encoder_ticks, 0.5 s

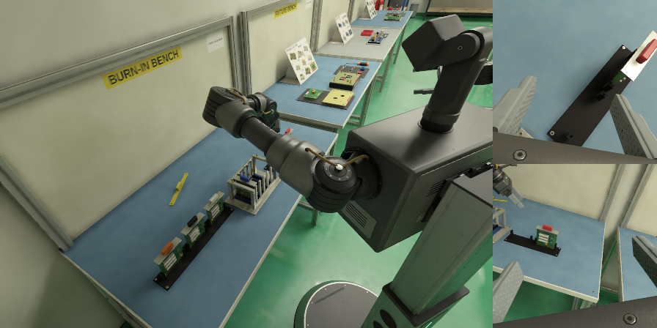R joints -16 65 61 120 -64 28 -125, 426 -454 409, 71 67 -21, 69 -59 42, 110. L joints 104 24 -119 97 -37 -19 -46, 678 111 194, 59 -28 -75, -43 -90 0, 75. Torso joints 798. Base. Camera -250 579 842, 73 -28 -63, -40 -91 -6
1870,2790,2741,3413,1325,2370,631,110,3233,2316,696,3146,1627,1826,1524,75,798,0,0,2048

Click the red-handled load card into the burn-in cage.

1870,2790,2741,3411,1325,2371,629,110,3182,2195,676,2828,1763,2144,1243,87,798,0,0,2048
